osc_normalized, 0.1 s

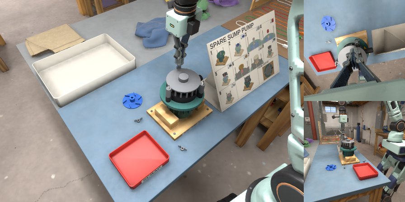R 538 -76 250, 2 0 -100, 17 -99 0, 0. Base. Camera 65 292 724, 57 -30 -76, -50 -87 -3

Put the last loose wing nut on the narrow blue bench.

[0.012, -0.005, -0.004, 0.000, 0.000, 0.000, 0.51, 0.000, 0.000, 0.000]
